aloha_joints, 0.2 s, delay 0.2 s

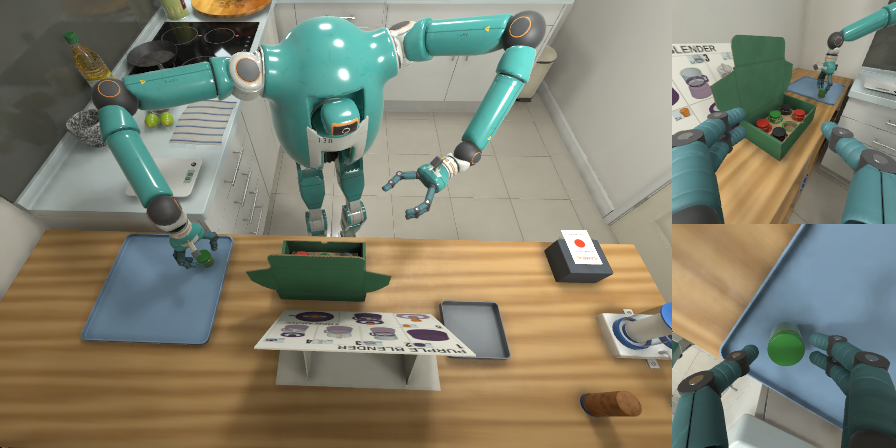R joints 60 97 -74 103 95 -63 84, 369 -485 60, -1 0 -100, 44 -90 0, 56, tips 0 -37 145, 12 36 146, -12 36 146. L joints -64 147 40 112 70 43 109, 429 95 218, 30 -93 -21, -95 -30 1, 84, tips 0 51 145, 12 -50 146, -12 -50 147. Torso joints 480. Base. Camera 872 -180 882, -52 12 -85, 24 97 -1
[-1.111, 2.568, 0.691, 1.963, 1.214, 0.755, 1.907, 0.66, 0.000, 0.051, 0.145, 0.012, -0.050, 0.146, -0.012, -0.050, 0.147, 1.041, 1.693, -1.298, 1.800, 1.662, -1.107, 1.471, 0.44, 0.000, -0.037, 0.145, 0.012, 0.036, 0.146, -0.012, 0.036, 0.146, 0.480, 0.000, 0.000, 0.000]

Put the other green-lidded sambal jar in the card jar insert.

[-1.110, 2.567, 0.692, 1.964, 1.214, 0.755, 1.906, 0.66, 0.000, 0.051, 0.145, 0.012, -0.050, 0.146, -0.012, -0.050, 0.147, 1.031, 1.685, -1.301, 1.796, 1.653, -1.093, 1.474, 0.36, 0.000, -0.029, 0.145, 0.012, 0.028, 0.146, -0.012, 0.029, 0.146, 0.480, 0.000, 0.000, 0.000]
